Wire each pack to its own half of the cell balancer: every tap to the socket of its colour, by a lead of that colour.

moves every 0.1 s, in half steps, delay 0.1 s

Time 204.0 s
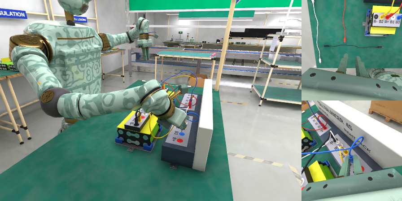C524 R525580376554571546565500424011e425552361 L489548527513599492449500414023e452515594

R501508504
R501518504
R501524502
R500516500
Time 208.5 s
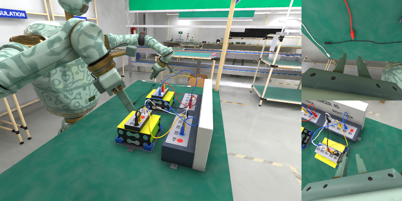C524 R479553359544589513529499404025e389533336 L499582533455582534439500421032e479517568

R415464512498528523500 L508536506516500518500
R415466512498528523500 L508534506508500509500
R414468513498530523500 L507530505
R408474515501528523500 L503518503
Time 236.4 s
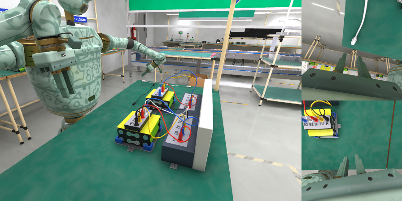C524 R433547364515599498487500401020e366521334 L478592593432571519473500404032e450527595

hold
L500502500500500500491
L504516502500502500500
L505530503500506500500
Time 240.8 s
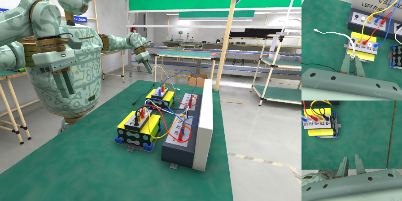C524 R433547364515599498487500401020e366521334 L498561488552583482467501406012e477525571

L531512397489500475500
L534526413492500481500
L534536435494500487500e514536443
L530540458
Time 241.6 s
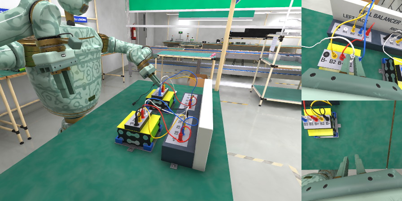C524 R433547364515599498487500401020e366521334 L510572463567571477467500405012e487538547

L503504500
hold
hold
hold
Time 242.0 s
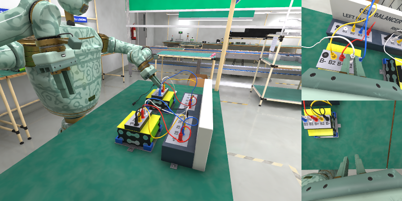C524 R433547364515599498487500401020e366521334 L511573463566571477467500406012e487539547

L502504499
L503510500
L500520500
L500526500
L500518500
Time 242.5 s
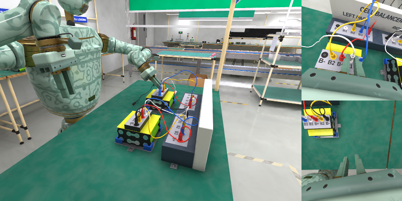C524 R433547364515599498487500401020e366521334 L511576463566571477467500405012e486540547

hold
R500500500
hold
hold
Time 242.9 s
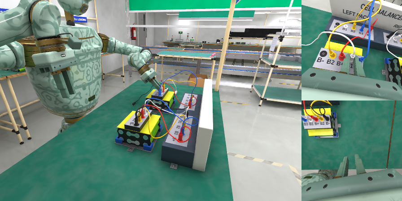C524 R433547364515599498487500401020e366521334 L511578463567571477467500405012e486541547

L500508500
L500516500
L500522500
L500526500
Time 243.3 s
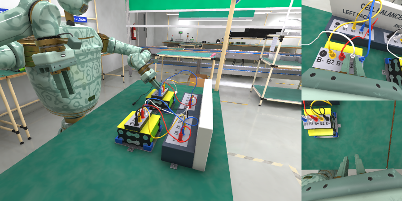C524 R433547364515599498487500401020e366521334 L511579463567570477467500405012e486542547

L500526500
L500524500
hold
hold
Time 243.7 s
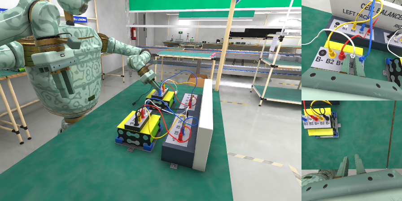C524 R432547365515599498487500401020e366521334 L511580463569569476467500405012e485543547

L501516502
L501508502
L500502500
L500498500
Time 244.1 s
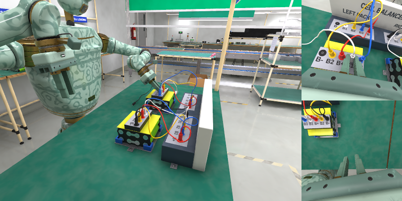C524 R433547364515599498487500401020e366521334 L511580463568570477467500405012e485543547

hold
L500496500
L500496500500500500500
hold
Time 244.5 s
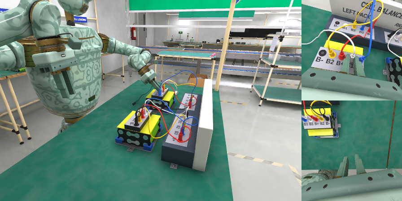C524 R433547364515599498487500401020e366521334 L511580463567571477467500406012e485543547

L500496500500500500510
L500496500500500500507
hold
hold
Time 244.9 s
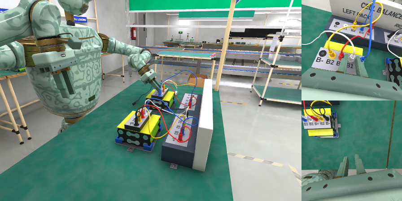C524 R433547364515599498487500401020e366521334 L511579463567571477467500406019e485542547

hold
hold
L490478503
L481452508e507470502
L471428512e511452501
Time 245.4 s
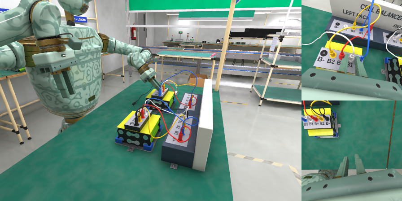C524 R433547364515599498487500401020e366521334 L510576463567571477467500406019e486542547

L470414515501500502500
L496426529506502510500
L526448543508504519500
L545474546509510526500
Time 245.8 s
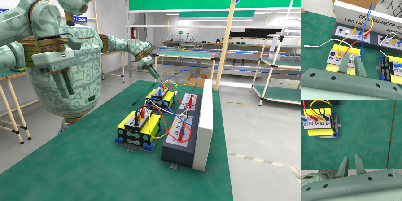C524 R433547364515599498487500401020e366521334 L507560468563575478466501406019e487530549

L549492542512516529512
L547498536512520526500
L543498532512522526500
L539498530512524524500
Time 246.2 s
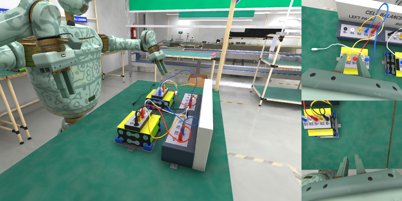C524 R433547364515599498487500401020e366521334 L518558477543588478454500411031e484527558

L537498528514526522500
L537498528515526521500
L537500528517524520500
L536500530518524518500
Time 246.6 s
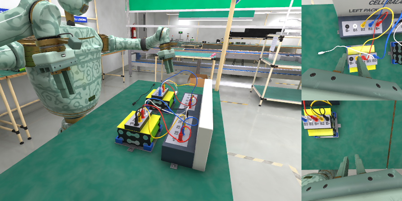C524 R433547364515599498487500401020e366521334 L526558483523596482438500421031e485525557

L536500530518526518500
L536500530518526518500
L534500531519526516500
L533502532520524514500
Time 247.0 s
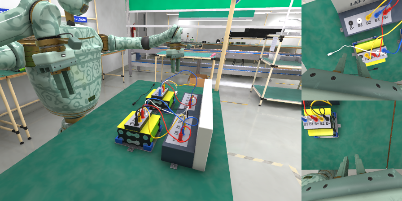C524 R433547364515599498487500401020e366521334 L534558490506600493424500435031e488522550

L534504534522524513500
L530506535524526513500
L528508536523526512500
L524510537523524509500
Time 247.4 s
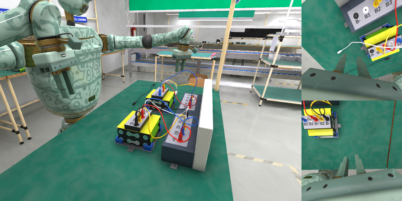C524 R433547364515599498487500401020e366521334 L541559497494599509413500451031e490519540

L519512541526524509500
L514516541526526509500
L508520540525526508500
L498524541526524506500e498502501
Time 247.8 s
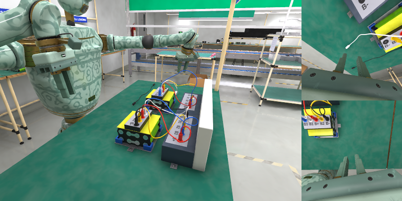C524 R433547364515599498487500401020e366521334 L545562506490595528405499469031e491519531

L491526539528526505500e498496513
L487526537527526504500e498500520
L485530534527526504500e498506523
L488532532525524502500e497508521
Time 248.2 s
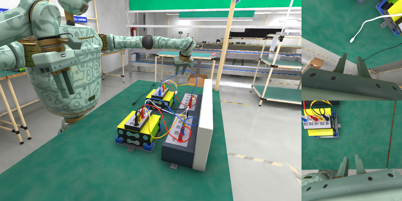C524 R433547364515599498487500401020e366521334 L543568514494587549401500488031e491520533

L489538530524524500500e499510517
L492546531524526500500e497520515
L495556534524526500500
L500562531519520497500
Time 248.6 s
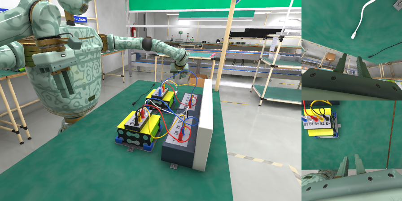C524 R433547364515599498487500401020e366521334 L542578521505576564400500507031e490523537

L502562527513514497500
L503548519
L503534513
L502518506500500500500
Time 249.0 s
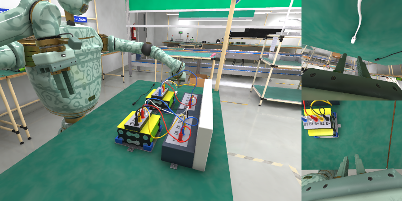C524 R433547364515599498487500401020e366521334 L542590526511571570401500516031e489531540

hold
hold
hold
hold
L502516499500502500491
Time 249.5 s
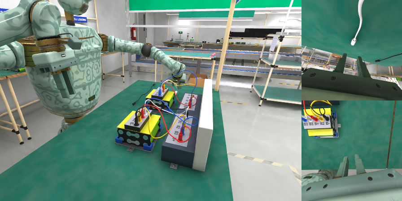C524 R433547364515599498487500401020e366521334 L543592527511570570401500516031e489533539

L503534497498504501500
L503544497498504501500
L503544497499504498500
L500540497
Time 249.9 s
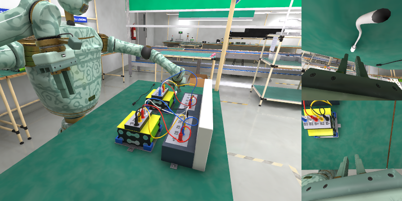C524 R433547364515599498487500401020e366521334 L543599526513571569402500518022e489537538

L500530500
L500522500
L499514498
hold
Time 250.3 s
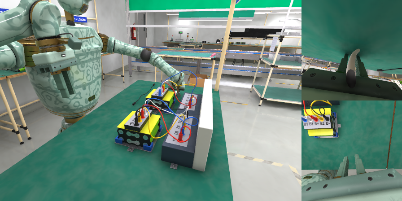C524 R433547364515599498487500401020e366521334 L544605526514571569402500519022e488541536

L497506500498500501500
L497508500498500501478
hold
hold
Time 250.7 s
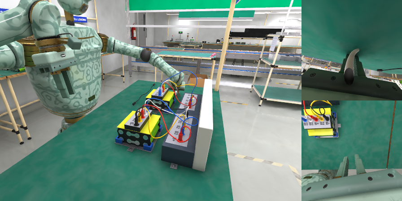C524 R433547364515599498487500401020e366521334 L543605526514570570402500519012e488541536

hold
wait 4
L500482500
L500456497496500501500
L501424492491498502500
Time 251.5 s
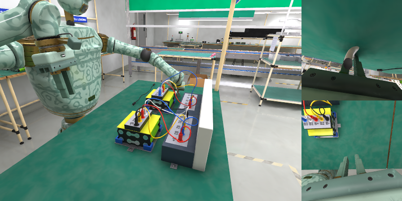C524 R433548364515599498487500401020e365521334 L543604526514571569402500519012e488541536

L503406485484496503500
L505410475475492505500
L505424469471490506500
L506434464467490505500
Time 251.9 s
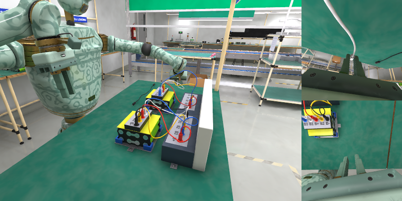C524 R433547364515599498487500401020e365521334 L544586522510579560401500516012e489530541

L506442461464492504500
L507450459464492504500
L509454458466492503500
L509456453466490503500
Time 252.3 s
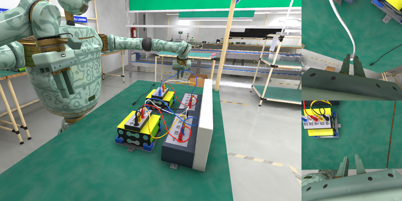C524 R433547364515599498487500401020e366521334 L546573514504592538400500510012e490523541

L510456450466490503500
L508460448466492500500
L510462447465492499500
L509466445463492500500
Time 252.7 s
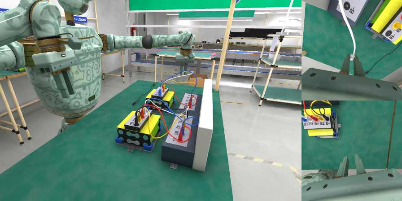C524 R433547364515599498487500401020e366521334 L548564503500599513400500503012e490519539

L509466445463490500500
L510468444465490499500
L510468444466492497500
L510468444466492497500
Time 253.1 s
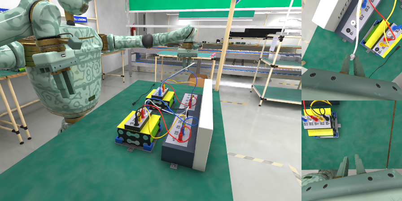C524 R433547364515599498487500401020e366521334 L550557491501599486400500496012e490518537

L510468444463492497500
L509468443463490497500
L510470444465490496500
L510472441465492496500
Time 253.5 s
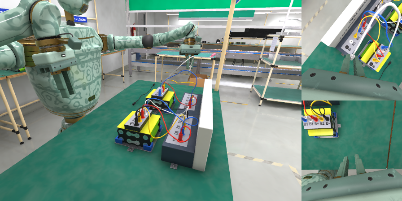C524 R433547364515599498487500401020e366521334 L552550478504592461401500489012e491519536

L510482441466492495500
L510512444466492495500
L508548454469494495500
L503578476480496496500e491562521
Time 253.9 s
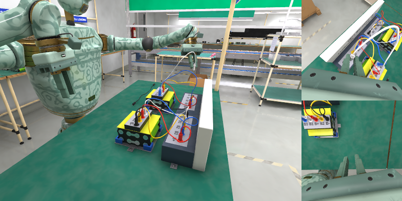C524 R433547364515599498487500401020e366521334 L555548465510579439401500483012e491525536

L500596494489498496500e488560520
L498594501e489552512
L498580501e491540502
L498566501
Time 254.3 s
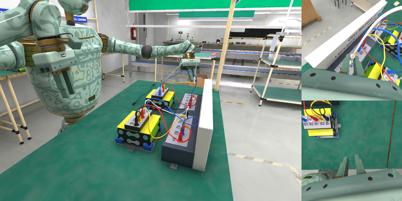C524 R433547364515599498487500401020e366521334 L556566462513572432402500482012e489537539

L498552501
L498536501
L498522501
L498512501
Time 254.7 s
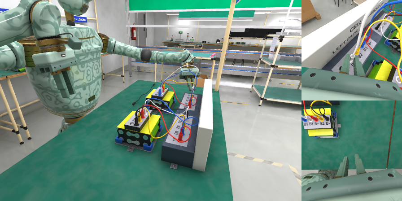C524 R433547364515599498487500401020e366521334 L556578462513572432402500482012e487543538

hold
L500500500
hold
hold
hold
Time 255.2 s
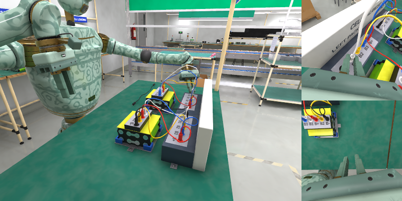C524 R433547364515599498487500401020e366521334 L556580462513572432402500482012e487544538

L499502498
L499510498
L499520498
L499524498
L500516500
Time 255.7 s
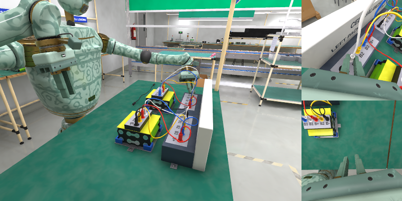C524 R433547364515599498487500401020e366521334 L556582462513572432402500482012e487545537

L498506501
hold
hold
L498512501
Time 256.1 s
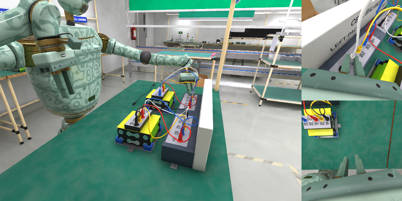C524 R433547364515599498487500401020e366521334 L556584461513572432402501481012e487546537

L498522501
L498528501
L498532501
L498534501
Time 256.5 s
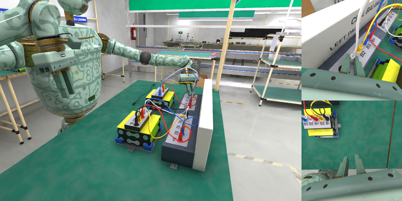C524 R433547364515599498487500401020e366521334 L556585461514571431402501481012e486547537

hold
L498526501
L498524501
L498514501
L498504501
